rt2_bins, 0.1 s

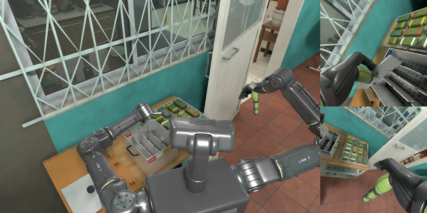R 345 -402 449, 0 0 -100, 100 0 0, 96, tips 15 -12 123, 21 106 124, 4 106 125, -13 107 122, -28 104 102. L 595 50 229, 11 14 -98, -99 13 -9, 0, tips 15 -39 124, 23 -52 126, 6 -52 126, -10 -43 56, -22 -42 50. Base. Camera -328 207 1089, 75 -21 -62, -28 -96 -1

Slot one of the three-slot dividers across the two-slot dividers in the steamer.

0 128 128 128 128 128 128 0 128 128 128 128 128 128 128 128 128 128 128 128 128 128 128 127 118 128 128 128 138 255 128 128 128 128 128 128 128 128 128 128 128 128 128 128 128 128 128 128
